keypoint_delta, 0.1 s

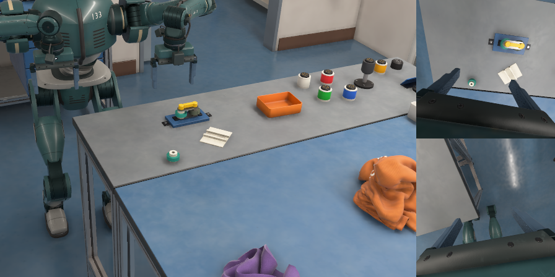R -417 791 1480, 0 100 0, -93 0 -37, 110. L -57 755 1492, 0 100 0, 93 0 38, 110. Base. Camera 954, 4 54 84, 100 -7 0

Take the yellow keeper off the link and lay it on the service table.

R500500501500499499500499499 L500499501500501500500501499 B516500468
